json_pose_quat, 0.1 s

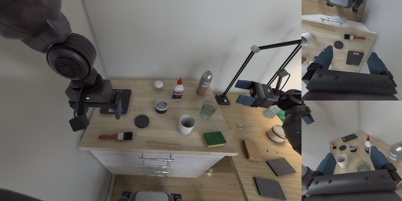R 535 -363 257, 35 94 -7, 94 -35 -1, 94. L 354 160 325, 0 0 -100, 0 100 0, 94. Camera 135 3 618, 68 3 -74, 4 -100 0
{"right": {"position": [0.535, -0.363, 0.257], "rotation": [0.393, -0.603, -0.414, -0.557], "gripper": 0.094}, "left": {"position": [0.354, 0.160, 0.325], "rotation": [0.000, 0.000, -1.000, 0.000], "gripper": 0.094}}

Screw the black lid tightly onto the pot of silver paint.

{}
